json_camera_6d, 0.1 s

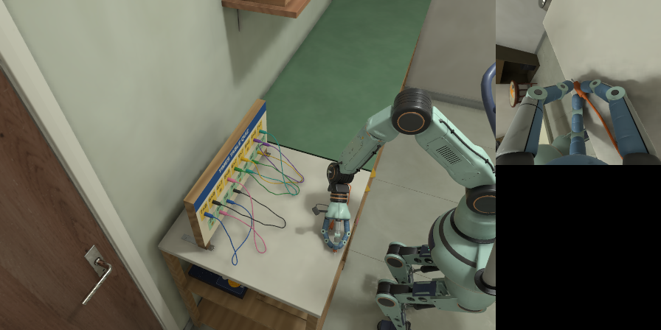R 306 279 1328, -8 100 -3, 15 4 99, 14, tips 0 -17 147, 13 5 146, -13 6 146. Base. Camera 1198, -6 -68 -73
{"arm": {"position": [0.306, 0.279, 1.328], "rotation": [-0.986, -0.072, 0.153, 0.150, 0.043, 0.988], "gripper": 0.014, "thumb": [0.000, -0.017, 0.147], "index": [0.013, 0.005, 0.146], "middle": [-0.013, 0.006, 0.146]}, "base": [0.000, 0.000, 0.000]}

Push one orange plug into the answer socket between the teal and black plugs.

{"arm": {"position": [0.306, 0.280, 1.328], "rotation": [-0.986, -0.071, 0.153, 0.151, 0.044, 0.988], "gripper": 0.000, "thumb": [0.000, -0.015, 0.147], "index": [0.007, 0.005, 0.144], "middle": [-0.008, 0.007, 0.145]}, "base": [0.000, 0.000, 0.000]}
